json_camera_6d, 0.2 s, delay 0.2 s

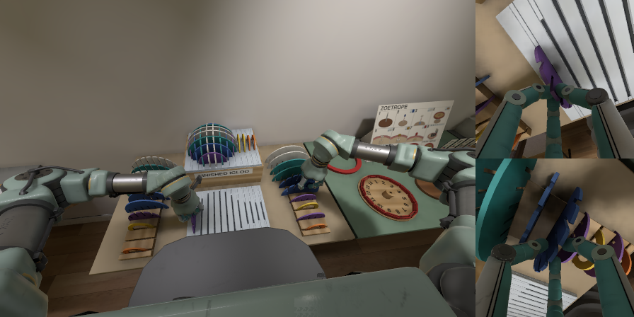R 292 111 685, 0 65 76, 11 75 -65, 22, tips 0 -19 146, 16 10 146, -16 10 146. L -182 214 624, -2 64 77, 99 -7 8, 0, tips 0 9 145, 4 -6 143, -5 -5 144. Base. Camera 684, 0 -66 -75
{"right": {"position": [0.292, 0.111, 0.685], "rotation": [0.994, -0.086, 0.074, 0.113, 0.752, -0.650], "gripper": 0.022, "thumb": [0.000, -0.019, 0.146], "index": [0.016, 0.010, 0.146], "middle": [-0.016, 0.010, 0.146]}, "left": {"position": [-0.182, 0.214, 0.624], "rotation": [-0.105, -0.767, 0.633, 0.994, -0.070, 0.081], "gripper": 0.000, "thumb": [0.000, 0.009, 0.145], "index": [0.004, -0.006, 0.143], "middle": [-0.005, -0.005, 0.144]}, "base": [0.000, 0.000, 0.000]}

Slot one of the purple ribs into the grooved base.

{"right": {"position": [0.291, 0.110, 0.685], "rotation": [0.994, -0.086, 0.074, 0.113, 0.751, -0.650], "gripper": 0.016, "thumb": [0.000, -0.015, 0.146], "index": [0.012, 0.007, 0.146], "middle": [-0.012, 0.007, 0.146]}, "left": {"position": [-0.182, 0.215, 0.625], "rotation": [-0.105, -0.769, 0.631, 0.994, -0.069, 0.082], "gripper": 0.022, "thumb": [0.000, -0.008, 0.135], "index": [-0.014, 0.006, 0.129], "middle": [0.013, 0.007, 0.130]}, "base": [0.000, 0.000, 0.000]}
